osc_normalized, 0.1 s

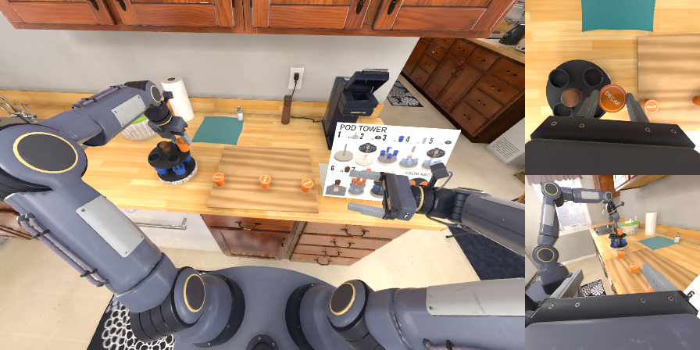R 333 -217 1163, 26 95 -18, 96 -28 -7, 110. L 564 365 1099, 28 -4 -96, -12 -99 0, 50. Base. Camera 48 6 1547, 63 5 -77, 8 -100 0

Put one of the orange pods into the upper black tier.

[0.000, 0.000, 0.000, 0.000, 0.000, 0.000, -1.00, 0.068, 0.072, 0.020, -0.013, 0.005, -0.012, 0.14, 0.000, 0.000, 0.000]
